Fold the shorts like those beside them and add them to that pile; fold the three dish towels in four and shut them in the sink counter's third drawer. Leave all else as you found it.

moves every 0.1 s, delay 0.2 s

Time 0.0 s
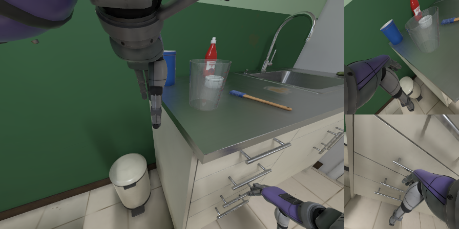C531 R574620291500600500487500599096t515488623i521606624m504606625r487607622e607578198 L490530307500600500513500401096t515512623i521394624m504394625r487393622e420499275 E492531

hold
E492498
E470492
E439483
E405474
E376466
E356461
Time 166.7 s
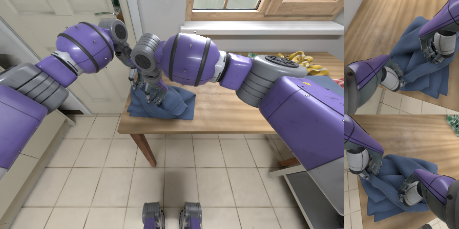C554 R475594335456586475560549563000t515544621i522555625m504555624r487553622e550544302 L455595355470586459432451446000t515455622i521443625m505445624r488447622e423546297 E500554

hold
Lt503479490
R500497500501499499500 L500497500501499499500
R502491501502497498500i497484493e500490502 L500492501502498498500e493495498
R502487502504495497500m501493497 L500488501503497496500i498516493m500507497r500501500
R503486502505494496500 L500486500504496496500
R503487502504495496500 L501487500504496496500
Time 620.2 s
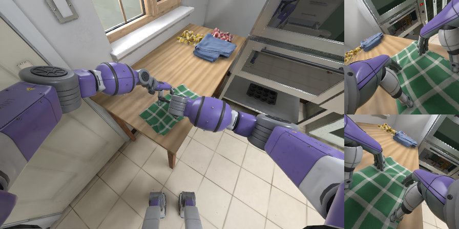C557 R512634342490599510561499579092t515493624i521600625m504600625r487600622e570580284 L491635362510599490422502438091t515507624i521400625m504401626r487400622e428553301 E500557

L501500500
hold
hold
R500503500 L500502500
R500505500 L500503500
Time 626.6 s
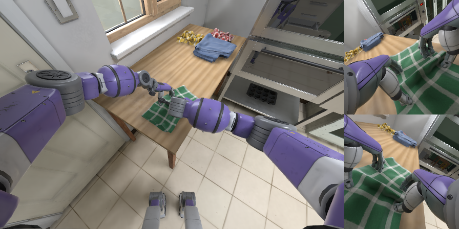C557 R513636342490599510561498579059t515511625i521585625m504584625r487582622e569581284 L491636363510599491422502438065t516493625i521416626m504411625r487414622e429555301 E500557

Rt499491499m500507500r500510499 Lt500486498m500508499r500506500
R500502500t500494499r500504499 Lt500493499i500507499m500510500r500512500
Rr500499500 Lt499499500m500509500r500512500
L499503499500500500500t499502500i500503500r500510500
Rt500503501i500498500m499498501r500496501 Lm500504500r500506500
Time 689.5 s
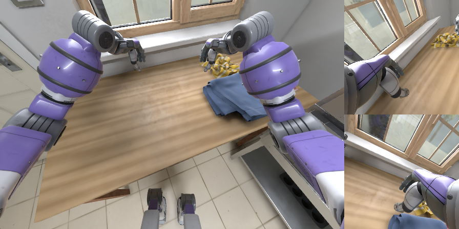C557 R534579365485598515487483598042t515518624i521575625m504575625r487576622e581574281 L464579365514598515486517402041t515481624i521425625m504425625r488424622e413570283 E500557

hold
hold
hold
hold
hold
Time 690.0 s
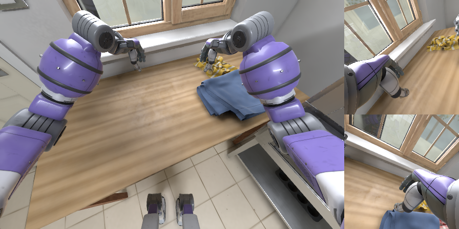C557 R534578366486598515487483598042t515518624i521575625m504575625r487576622e581574281 L464578365514598515486517402041t515481624i521425625m504425625r488424622e412570282 E500557

E497491
E489467
E479437
E471413
E469409
E476428
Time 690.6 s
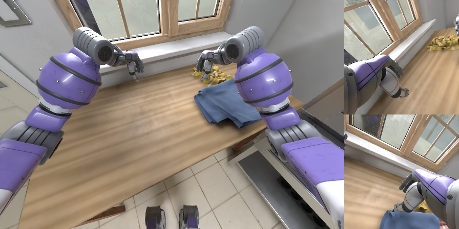C549 R528581365485598514483483597042t515518624i521575625m504575625r487576622e578577284 L458581362513598516491517402041t515481624i521425625m504425625r488424622e410573276 E497549

hold
hold
hold
hold
hold
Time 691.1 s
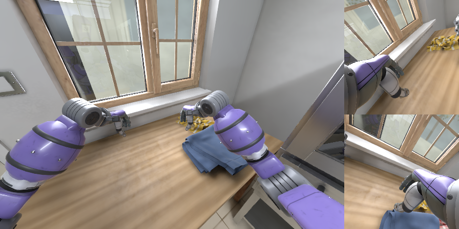C531 R515587365484598513473483595042t515518624i521575625m504575625r487576622e573583289 L445587355512598517500517401041t515481624i521425625m504425625r488424622e406579265 E491532

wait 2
R490499497500503499500t500501500i500499500m500499500 L496501502500502502500r500501500
R481499494499505499500r500499500 L492501505500505504500t500499500m500501500
R476499493499506499500t500505499i500497499m500498499 L490501506500506504500i500501500
R476499493499506498500t500501500i500499500m500499500r500499500 L491502506500506504500r500501500
R477498493499506498500 L491502505500506504500t500495499i500503499m500502499
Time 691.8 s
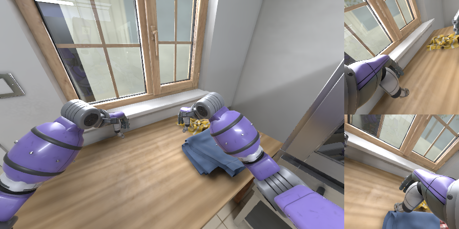C531 R510587364485598513478484596041t515519624i521574625m504574625r487575622e568583291 L443587356509598516495517402041t515481624i521425625m504426625r488425622e405577265 E491531

R476498493499506499500m500501500r500499500 L490502506500506505500t500499500i500501500m500501500r500502500
R476498494499506499500t500501500i500499500m500499500 L490501506500506505500t500496500i500502500m500502500
R476499494499506498500t500501500i499500500m499500500r500498500 L491502506500506504500t500501500i500500501m500501500
R477499493499506498500t500505500i500498500m500498500 L491501505501505504500t500497500i500501500
R477499493499506499500t500501500 L491502505501505504500t499500500r500501500
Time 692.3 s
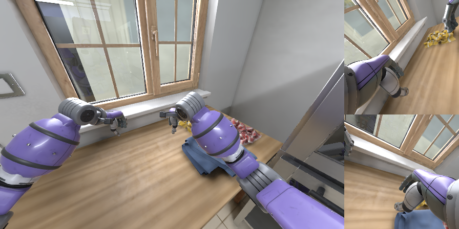C531 R496586360490599512489487599038t515521624i521573625m504573625r487574622e556583294 L437588359502599515482516403035t515477624i521428625m504428625r488427622e404575266 E491531

R476499493499506499500t500504500i500497500e481492507 L491502505500506505500
R477499493499506498500t500499500i500499500r500499500e486486509 L491502506500506505500t500501500
R477498493500507498500m500499500e486484510 L491501506500506504500i500501500m500501500
R477498494500506499500t500499500e484484509 L491502505500506504500i500499500m500499500r500501500
R476499493499506499500m500499500e483484509 L491502505500506505500t501495499i500502500m500501500
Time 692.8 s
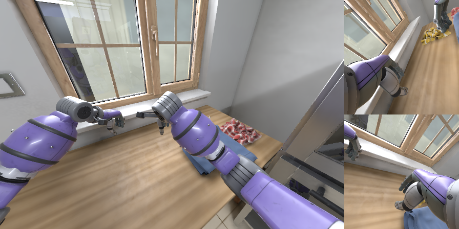C531 R484585356494599512501488599034t515523624i521571625m504572625r487572622e546578298 L432589362496599516471514405034t515478624i521428625m504428625r488428622e403572267 E491531

R476498493499506499500m500501500r500499500e481483508 L490501506500506505500t500499500m500502500r500502500
R477499494499506498500t500505499i500497500m500499500e477487504 L490502506500506504500t500496500m500501500
R477498494499506499500t500502500i500499500m500498500r500499500e474490501 L491501506500505504500t500501500m500501500
R476499493499506499500t500504500i500498500m500499500e472491499 L491502506500505504500t500498500i500501500
R476499493499506499500t500499500m500499500r500499500e474488500 L491502505500506505500t500494499i500504500m500502500r500501500
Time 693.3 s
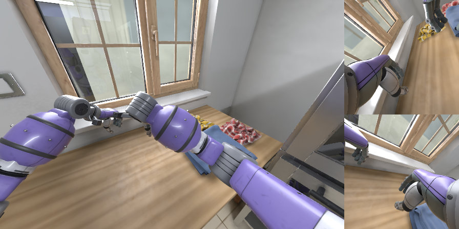C531 R472585353498599511512490599030t515525624i521569625m504570625r487571622e535571300 L427590365490598517460511409029t515474624i521430625m504430625r488430622e403569269 E491531

R477498493499506498500t500499500m500499500e476483501 L491502505501506505500t500500501i500501500m500500501
R477498493499506498500t500499500r500498500e477481501 L491502506501506504500t500496500i500503500m500502500
R476498493499506499500m500499500r500499500e476480500 L491501506500506504500t500503500i500499500m500501500
R479499494499506499500e478482498 L492502504500505504500t500502500
R486498496e486487498 L495501503500503503500
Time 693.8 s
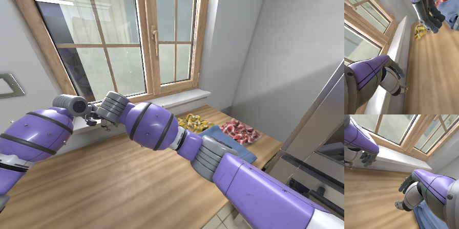C531 R459584349502600509523491597029t515525624i521568625m504569625r487569622e522562301 L422591368484597518449508414024t515471624i521433625m504431625r488431622e403567271 E491531

hold
hold
hold
R500501500
R499507500e496515496 L499507500e501509501
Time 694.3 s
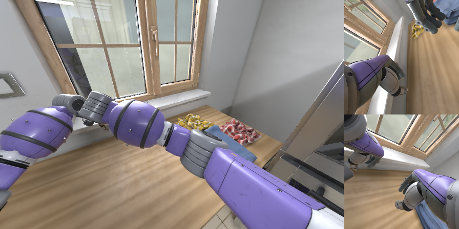C531 R456584348503600508526491596029t515525624i521568625m504569625r487569622e518559300 L421592369481596519447506416027t515474624i521432625m504432625r488431622e404566271 E491531

R500516500e491532493 L500517500499500500500e503521502
R500525500499500500500e489544491 L500526499e504531502
R500526501e489543490 L499525500e503532501
R500526500e489540490 L500525500e502530501
R500521499e491534492 L501521500e501526502
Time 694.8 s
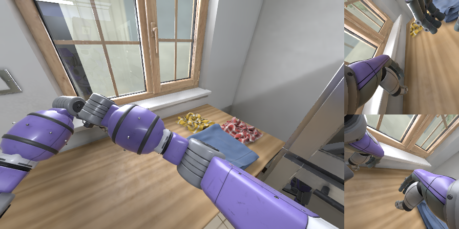C531 R456585346502600507526493596029t515525624i521568625m504569625r487569622e515569295 L421594367482597518447506416027t515474624i521432625m504432625r488431622e405571270 E491531

R500519500e490532492 L501519500e501525502
R500518500e489532490 L500517501e501525502
R500514500e487530490 L499513501501500500500e501523503
R500507500501500500500e487521489 Le501516502
Re492509493 L500499500
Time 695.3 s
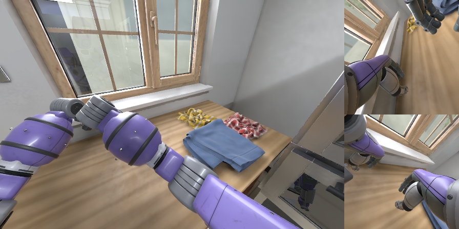C531 R456585344502600507526493596029t515525624i521568625m504569625r487569622e509575287 L421593365482597518447506416027t515474624i521432625m504432625r488431622e406573268 E491531

hold
hold
hold
hold
B502496498
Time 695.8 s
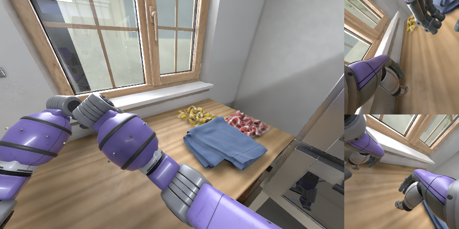C531 R456583343502600508526492596029t515525624i521568625m504569625r487569622e507574285 L421591364482596519447506416027t515474624i521432625m504432625r488431622e407572268 E491531

B506491496
B510485493
B513480491
B516475488
B519471486
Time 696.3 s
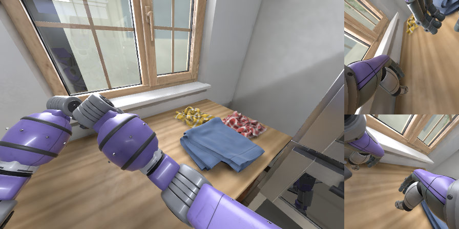C531 R457583343502600508526492596029t515525624i521568625m504569625r487569622e508574285 L422591364482596519447506416027t515474624i521432625m504432625r488431622e407572268 E491531

B521468485
B523465484
B524463482
B523463482
B523463482
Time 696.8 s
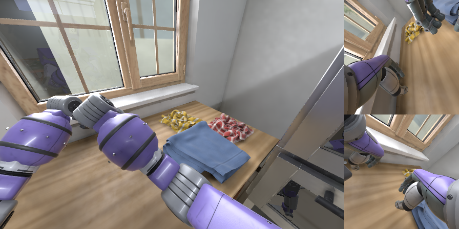C531 R456583343502600508526492596029t515525624i521568625m504569625r487569622e507574285 L421591364482596519447506416027t515474624i521432625m504432625r488431622e407572268 E491531

B524462483
B523464483
B522466484
B519470486
B517474488
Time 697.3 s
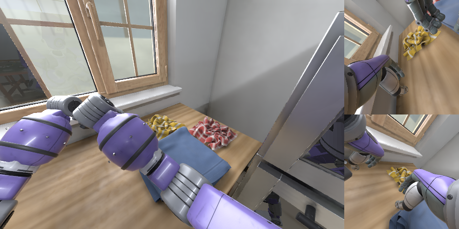C531 R456583343502600508526492596029t515525624i521568625m504569625r487569622e507574285 L421591364481596519447506416027t515474624i521432625m504432625r488431622e406572268 E491531

B514478489
B511484492
B508488494
B504494497
hold
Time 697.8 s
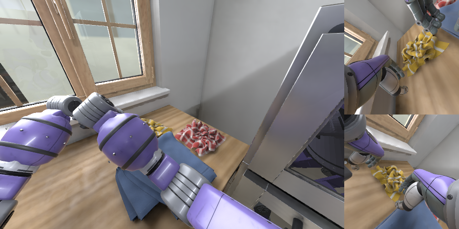C531 R456583343502600508526492596029t515525624i521568625m504569625r487569622e507574285 L421591364481596519447506416027t515474624i521432625m504432625r488431622e406572268 E491531

hold
hold
hold
hold
R503504506500501501500e505499504 L502502508499503499500r500501500
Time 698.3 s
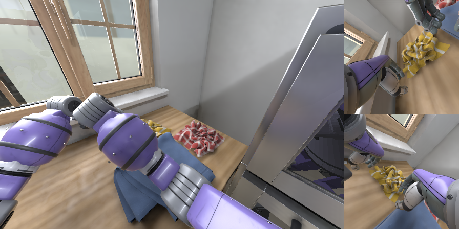C531 R456583343502600508526492596029t515525624i521568625m504569625r487569622e508574285 L421591364482596519447506416027t515474624i521432625m504432625r488431622e407572268 E491531

R506509511499502501500e511497509 L504505515498506497500
R509512515498503501500e513496511 L507506520498508496500
R509512514499503502500e511497510 L506507520498508497500
R508510514499503502500e512496510 L505506519498507497500i500501500m500501500
R508511514499503502500e512495510 L506505519498507497500i500499500m501500500
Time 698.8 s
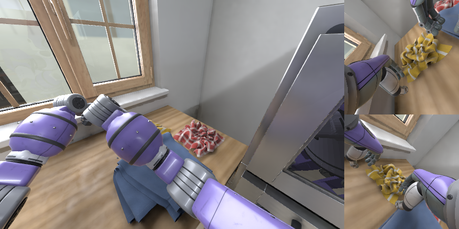C531 R460587348501600507529494595029t515525624i521568625m504569625r487569622e512573289 L424593371488598517438506421027t515474624i521432625m504432625r488432622e412567275 E491531

R508510514499503502500e511494509 L506505519498507497500t500495499i500502500m500501500
R508511513499502501500e511494508 L505505518498507497500t500499500i500501500
R505512508499501501500e508498506 L503508511499504498500i500501500
R502513503e506502503 L502510503
R500514500e505503501 L499512500t500501500
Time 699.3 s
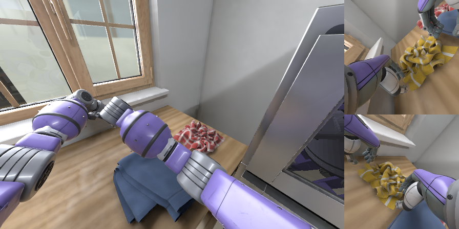C531 R463593355498600505533496594029t515525624i521568625m504569625r487569622e518571293 L427596380495599515430507429024t515472624i521433625m504433625r488432622e424553286 E491531

R499514500e504502500 L498511500
R500514500e504503500 L500511500500500500500
R501514500e504503501 L501512500
R500514500e504502501 L500511500
R500514500e504502501 L500510500
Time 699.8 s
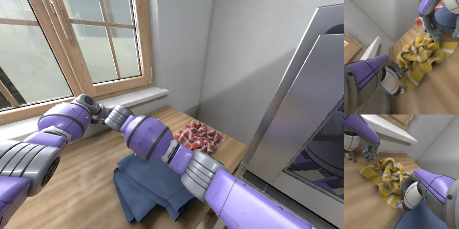C531 R463601355498600505533496594029t515525624i521568625m504569625r487569622e520572293 L427603380495599515430507429025t515473624i521433625m504433625r488432622e425554287 E491531

R500514500e503502500 L500510500
R500513500e503502500 L500511500
R500509499e502501500 L500506500
hold
hold
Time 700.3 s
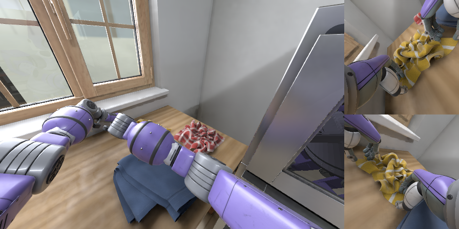C531 R463608355498600505533496594029t515525624i521568625m504569625r487569622e522573293 L427607380495599515430507429025t515473624i521433625m504433625r488432622e427554287 E491531

R500500500
hold
hold
hold
L499500500
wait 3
L499497499499500501500
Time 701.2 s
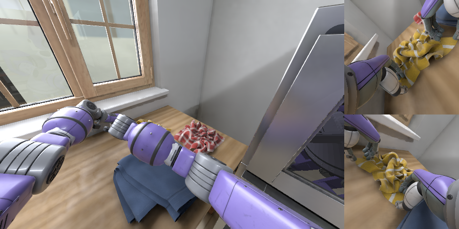C531 R463608355498600505533496594029t515525624i521568625m504569625r487569622e522573293 L427608380495599515430507429025t515473624i521433625m504433625r488432622e427553287 E491531

Re501496503 L498493499497500502500
R499500500 L498492498497500503500e502492504
R500500501e502494504 L499491498497500503500e497501499
Re502495504 L495498496
L494500496
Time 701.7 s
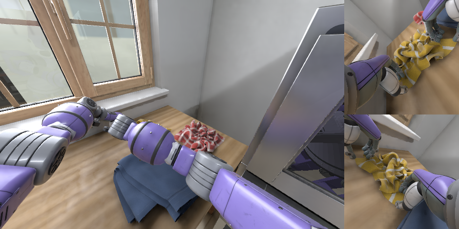C531 R463608355498600505533496594029t515525624i521568625m504569625r487569622e522572294 L426605379492599512430503429025t515473624i521433625m504433625r488432622e427551288 E491531

Re502495504 L495504495
L494505494
R499501500e501495503 L497505497
R499502500e501495503 L498506499
R500502500e501495503 L501506500
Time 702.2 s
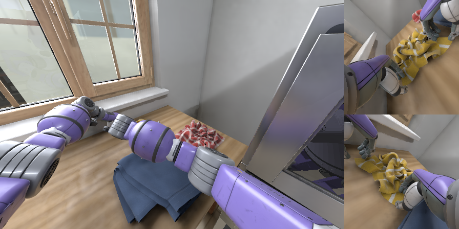C531 R463608355498600505533496594029t515525624i521568625m504569625r487569622e523569296 L423606377491599510430501429025t515473624i521433625m504433625r488432622e424556285 E491531

R500503500e502497502 L500506500
R500504500e501497502 L500506500
R501504500e501497503 L500506500
L500504500
hold
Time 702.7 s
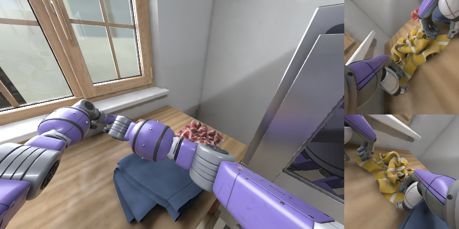C531 R463609355498600505533496594029t515525624i521568625m504569625r487569622e524567297 L423609377491599510430501429025t515473624i521433625m504433625r488432622e425556286 E491531

hold
R500501500 L500501500
R500502500e500498501 L500502500
Re501496502
hold
hold
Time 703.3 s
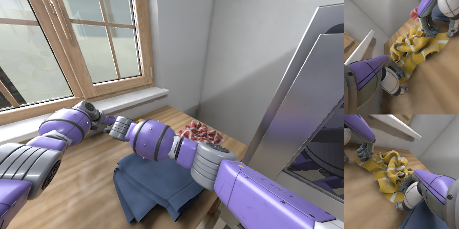C531 R463610355498600505533496594029t515525624i521568625m504569625r487569622e525566298 L423610377491599510430501429025t515473624i521433625m504433625r488432622e425556286 E491531

hold
R500501500 L500501500
R500502500
Re500497502 L500501500
hold
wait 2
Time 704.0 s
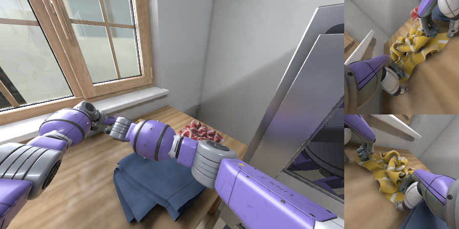C531 R463610355498600505533496594029t515525624i521568625m504569625r487569622e525565299 L423610377491599511430501429025t515473624i521433625m504433625r488432622e425556286 E491531

R500502500 L500502500i500499500
Re500497501
R500503500
Li500499501
L500502500
hold
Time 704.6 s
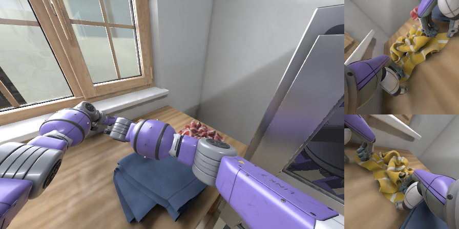C531 R463610355498600505533496594029t515525624i521568625m504568625r487569622e525565299 L423610377491599511430502429025t515473624i521433625m504433625r488432622e425555287 E491531

hold
R499502500501501499500 L497503498
R499502500502501499500t500502500i500499500m500499500r500499500e500497501 L495503495
R499502499t501506499i500497500r500494500e501495503 L493503493i501499500
Rt502513497i500493498m500497499e501494503 L493503493
R500503500t502520494i500489497m500494498 L493503493
R500502499t502521493i499487496m500493498r500498500e501496502 L493503493
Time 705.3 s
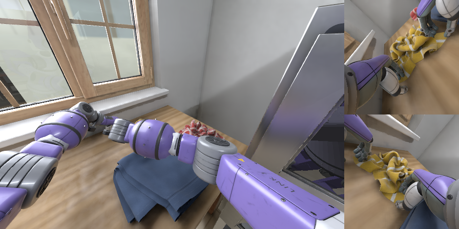C531 R463610355499600507534494594017t516534622i521564624m504566624r487564622e525563300 L421610375491599511430502429026t515473624i522431626m504433625r488432622e421560283 E491531

R499501498r500498500e501495502 L493503493i500502500
Rt501507498m500497500r500497500e501494502 L493503493
R499501499t501505499i500494499r500497500 L493503493
Rm500497500r500497500e501496501 L493503493i499503499
R500501499501500499500t501504499r500497500 L495501496
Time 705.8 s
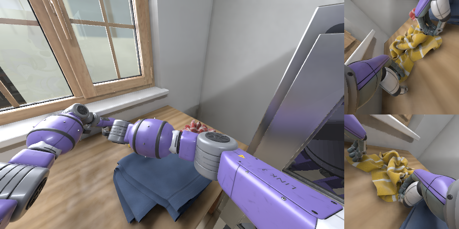C531 R462610354499600507534494594000t516545620i520559623m504561623r487560622e526560300 L418610372491599511430502429026t515473624i522431626m504433625r488432622e417564280 E491531

R499501499t500503500i500494499r500497500 L497498498
R499501498500500500500t500502500i500495499m500498500 L499496500
Rt500503499i500494499r500498500 L500495501
Rm500497500r500498500 L503496503501500500500i500499500
R500501499t500506498i500493498 L505498504502500499500
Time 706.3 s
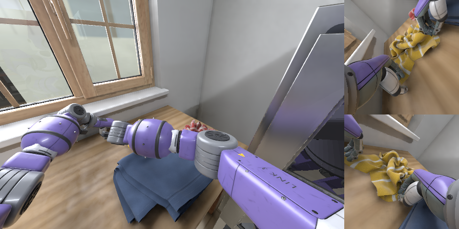C531 R462610354499600508534492594000t516544621i521558624m504559624r487557622e526560301 L417609371491599510430501429025t515473624i521434625m504433625r488432622e416564279 E491531

R499502498i500492497m500497499 L506500505502500498500
R499502498t501510497i500491497m500496499r500499500 L505500505502500498500
Rt501512495i499489496m500495498 L506500506502500498500
R499502498t501515493i499487495m500494498r500499500 L506501505502500498500
Rt501516493i499486495r500498500 L503501503
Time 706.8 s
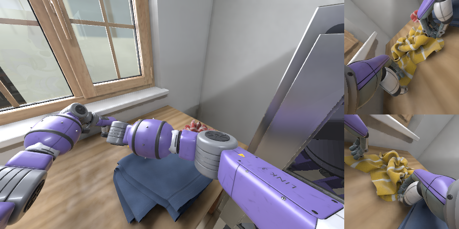C531 R462610353499600508534492594000t517544621i521558625m504557624r487555622e526560301 L420608374494599514430506429025t515473624i521433625m504433625r488432622e417564280 E491531

R499502498t502517491i499485494m501494497 L500503501
Rt502519491i499484494 L500503501
R499502498i499483493m501493497 L500503500
L500502500
Rt502519490r500499500
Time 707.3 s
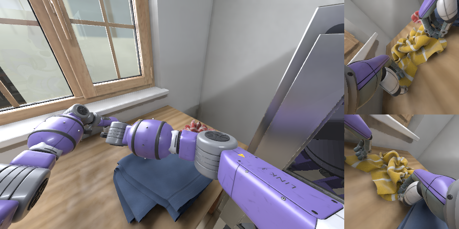C531 R462610352499600508534492594000t517546621i521558625m504556624r487553622e526560301 L421609374495599515430507429025t515473624i521433625m504433625r488432622e418564280 E491531

hold
R500502500
Lt500501500i500499500m500499500
Rt502518491m500493497 L499500501500499499500
L498500501500497499500t500502500i500498500m500498500r500499500
L497499501500496499500m500499500
L497499501500496499500t500502500i500498500m500498500r500498500
